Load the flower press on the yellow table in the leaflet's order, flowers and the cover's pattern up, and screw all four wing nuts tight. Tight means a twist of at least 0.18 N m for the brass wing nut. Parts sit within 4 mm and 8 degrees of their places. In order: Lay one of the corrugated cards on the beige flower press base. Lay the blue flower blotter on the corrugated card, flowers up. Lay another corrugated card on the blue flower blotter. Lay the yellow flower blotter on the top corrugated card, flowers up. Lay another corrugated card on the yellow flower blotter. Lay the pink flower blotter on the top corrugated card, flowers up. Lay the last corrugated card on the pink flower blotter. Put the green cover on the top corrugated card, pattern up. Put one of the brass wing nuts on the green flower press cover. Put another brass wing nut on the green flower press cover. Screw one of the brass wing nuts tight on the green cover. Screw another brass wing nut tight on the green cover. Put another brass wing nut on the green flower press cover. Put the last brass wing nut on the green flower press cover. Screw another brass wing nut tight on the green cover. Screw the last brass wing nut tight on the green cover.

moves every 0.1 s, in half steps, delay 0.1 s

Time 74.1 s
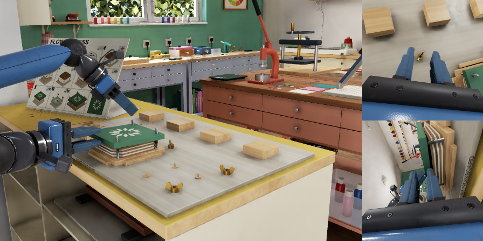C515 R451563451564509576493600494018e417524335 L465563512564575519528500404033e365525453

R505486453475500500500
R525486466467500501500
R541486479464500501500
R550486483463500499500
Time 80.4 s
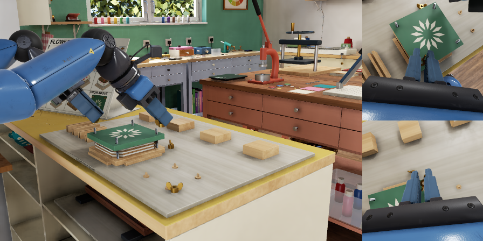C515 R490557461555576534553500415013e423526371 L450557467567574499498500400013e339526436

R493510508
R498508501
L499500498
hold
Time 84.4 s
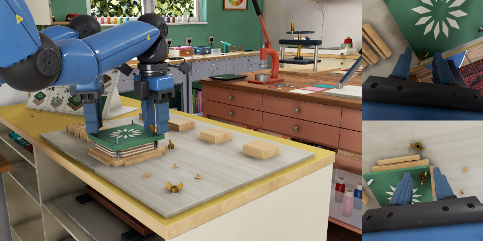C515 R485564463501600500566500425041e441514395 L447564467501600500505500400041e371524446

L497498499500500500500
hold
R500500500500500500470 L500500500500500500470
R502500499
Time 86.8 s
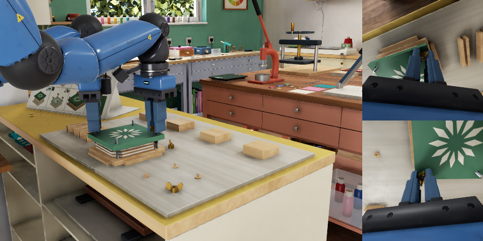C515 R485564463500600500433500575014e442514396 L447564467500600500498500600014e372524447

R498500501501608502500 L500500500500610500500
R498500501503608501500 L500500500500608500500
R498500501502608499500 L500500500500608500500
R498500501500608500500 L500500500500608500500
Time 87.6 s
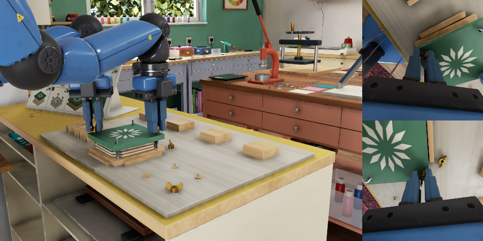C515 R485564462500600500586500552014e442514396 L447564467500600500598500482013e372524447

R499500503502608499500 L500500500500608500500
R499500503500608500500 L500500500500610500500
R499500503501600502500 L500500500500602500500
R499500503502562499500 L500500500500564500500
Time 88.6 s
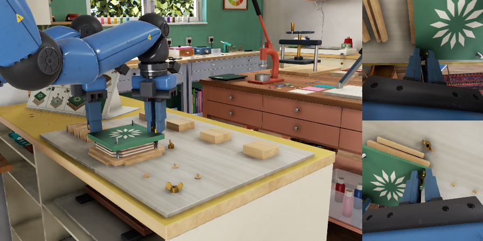C515 R485564462500600500594500465014e442514396 L447564467500600500546500411013e372524447

hold
hold
hold
R500498500
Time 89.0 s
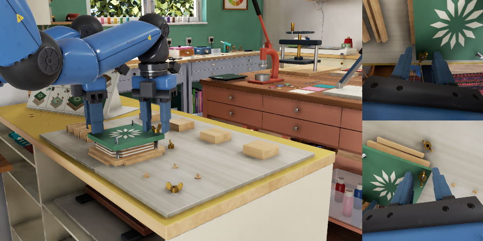C515 R485564463500600500594500465040e442514396 L447564467500600500546500411039e372524447

hold
R498498501500492500500 L500498500500492500500
R498500501500452500500 L500498500500454500500
R500500500500412500500 L500500500499412498500
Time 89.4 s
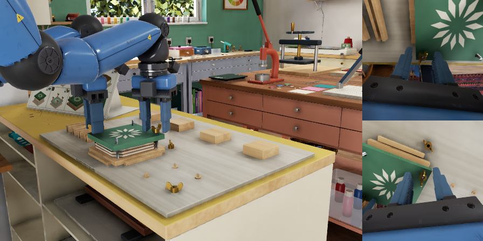C515 R485564463500600500596500472040e442514396 L447564467500600500553500415039e372524447

R500500500500396500500 L500500500500394500500
R500500500500392500500 L497500499500392500500
R500500500500390500500 L499500498500392500500
R500498500500390500500 L500500500500392500500
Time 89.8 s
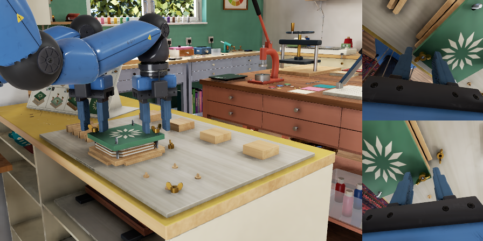C515 R485564463500600500587500549040e442514396 L447564467500600500598500478039e372524447

R500498500499392498500 L500498500500390500500
R500500500499392498500 L500498500500390500500
R499500498500390500500 L500500500500392500500
R499500498498392501500 L500500500500392500500
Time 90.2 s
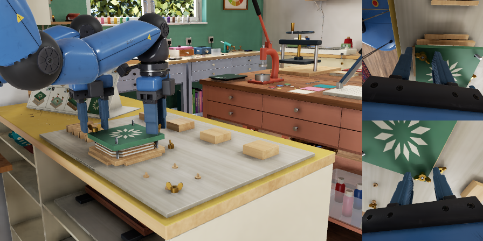C515 R485564463501600500522499598040e442514396 L447564467500600500582500558039e372524447

R500500500498392501500 L499500498500390500500
R500498500500390500500 L500500500500390500500
R500498500500390500500 L500500500500392500500
R500500500500392500500 L500498500499392498500
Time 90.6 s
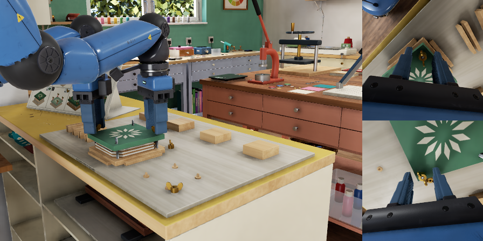C515 R485564463500600500434500575040e442514396 L447564467500600500501500600039e372524447

R500500500500392500500 L500498500499392498500
R500500500499390498500 L498500501498390501500
R500500500499392498500 L500500500498390501500
R500500500500392500500 L500500500500392500500
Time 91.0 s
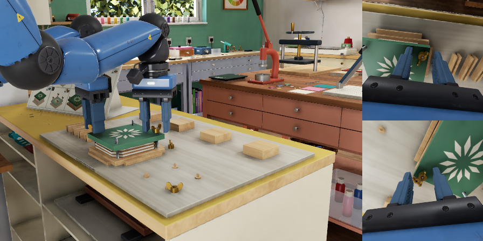C515 R485564463501600500400501502040e442514396 L447564467500600500426500568039e372524447

R499498498500392500500 L499500498500392500500
R499498498500390500500 L499500498500390500500
R500500500500390500500 L500498500500392500500
R500500500500392500500 L500498500500392500500
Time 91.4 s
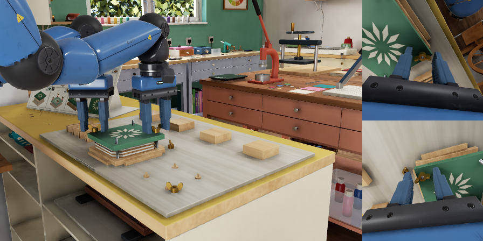C515 R485564463500600500432500427040e442514396 L447564467500600500400500492039e372524447

R500498500499392498500 L500500500500390500500
R500498500499392498500 L500500500500392500500
R498500501500390500500 L500500500500392500500
R500500500500390500482 L500498500500390500482
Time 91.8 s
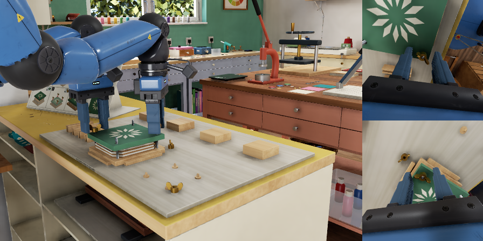C515 R485564463500600500497500400040e442514396 L447564467500600500431500427039e372524447

R500500500500392500500 L500498500500390500500
R500500500500400500500 L499500498500398500500
R500500500500438500500 L499500498500438500500
R499498498500478500500
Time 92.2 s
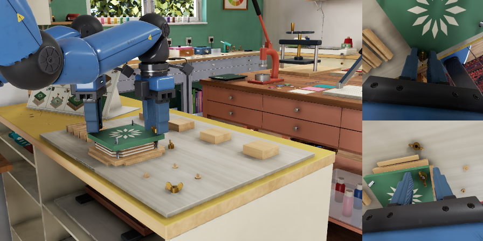C515 R485564463500600500567500426034e442514396 L447564467500600500501500400021e372524447

L500500500502498499500
R500500500500500500489 L500500500502500499489
L500500500500500500500
R500500500500508500500 L500498500500508500500
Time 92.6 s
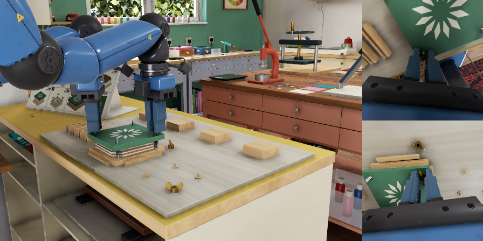C515 R485564463500600500570500429014e442514396 L447564467500600500505500400014e372524446

R500500500500546500500 L500498500500546500500
R500500500500588500500 L500500500500588500500
R500500500500606500500 L500500500500606500500
R500500500500608500500 L498500501500608500500
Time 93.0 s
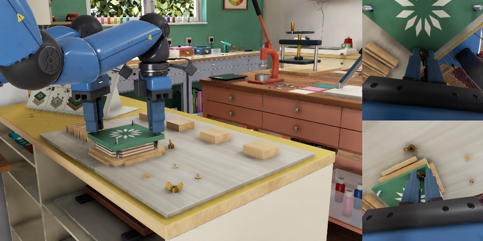C515 R485564463500600500532500405014e442514396 L447564467500600500461500408014e372524447

R500500500500608500500 L498500501500608500500
R500500500500608500500 L498500501500608500500
R500500500500610500500 L500500500500610500500
R500500500500610500500 L500500500500610500500
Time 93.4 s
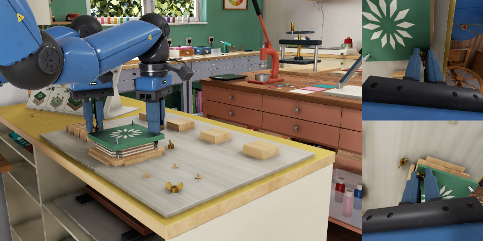C515 R485564463500600500452500412014e442514396 L447564467500600500406500467014e372524447

R500500500500610500500 L500500500500610500500
R500500500500610500500 L500500500500610500500
R500500500500608500500 L500500500502608499500
R500500500502608499500 L500500500502608499500
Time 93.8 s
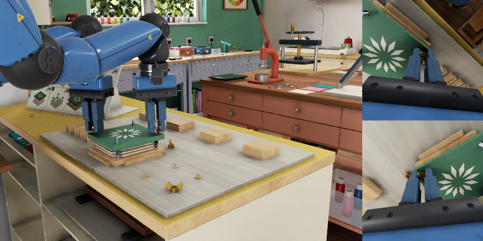C515 R485564463500600500403500477014e442514396 L447564467500600500412500548014e372524447

R500500500502610499500 L500500500500610500500
R500500500500610500500 L500500500500610500500
R500500500500608500500 L500500500500608500500
R500500500500608500500 L500500500500608500500
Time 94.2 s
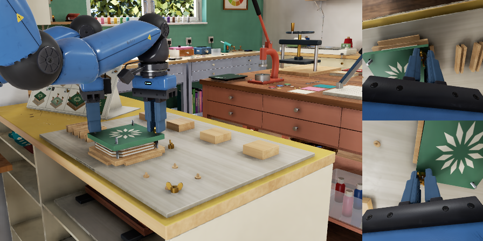C515 R485564463501600500424500565014e442514396 L447564467500600500487500599014e372524447

R500500500501610502500 L500500500500610500500
R500500500502610499500 L500500500500610500500
R500500500500608500500 L500500500502608499500
R500500500500608500500 L500500500502608499500
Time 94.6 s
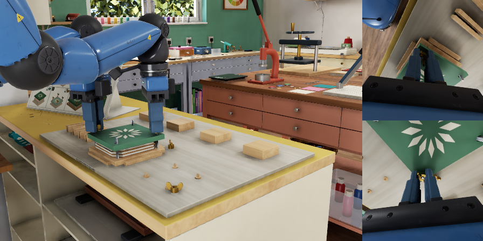C515 R485564463501600500487500599014e442514396 L447564467500600500557500582014e372524447

R500500500500610500500 L500500500500610500500
R500500500502610499500 L500500500500610500500
R500500500502610499500 L500500500500610500500
R500500500500608500500 L499500498500608500500
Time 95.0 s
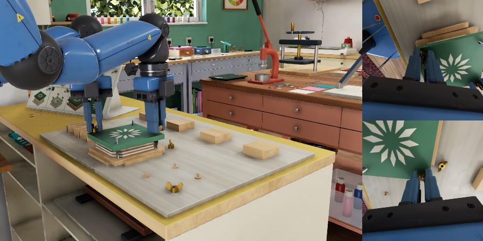C515 R485564463500600500565500576014e442514396 L447564467500600500599500513014e372524447

R500500500500608500500 L499500498502608499500
R500500500502610499500 L499500498500610500500
R500500500502610499500 L499500498500610500500
R500500500500602500500 L499500498500602500500
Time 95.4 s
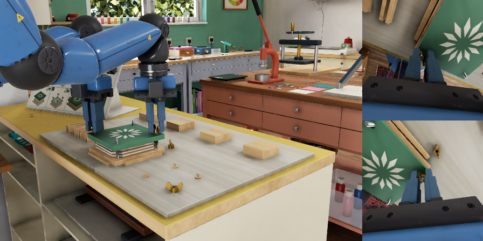C515 R485564463501600500600499503014e442514396 L447564467500600500576500435014e372524447

R500500500500562500500 L500500500500562500500
L500500500500522500500
R500500500500504500500
hold
